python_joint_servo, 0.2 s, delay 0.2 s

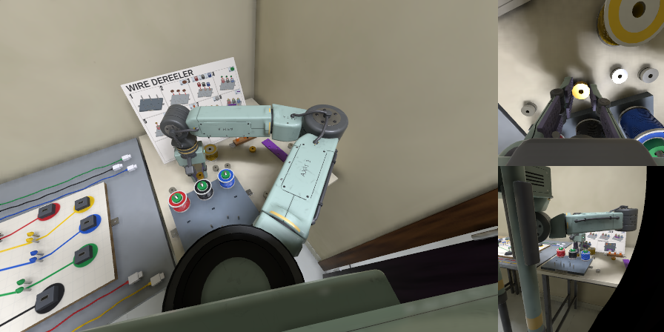R joints 45 94 -90 124 -87 88 -103, 611 113 801, 0 0 -100, 2 -100 0, 27. Torso joints 619. Base. Head -10 54. Camera 228 -12 1339, 58 -10 -81, -17 -99 0
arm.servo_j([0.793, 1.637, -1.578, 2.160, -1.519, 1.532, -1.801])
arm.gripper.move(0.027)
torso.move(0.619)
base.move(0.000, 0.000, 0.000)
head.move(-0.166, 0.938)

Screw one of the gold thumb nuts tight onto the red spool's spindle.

arm.servo_j([0.787, 1.701, -1.443, 2.185, -1.392, 1.602, -1.936])
arm.gripper.move(0.022)
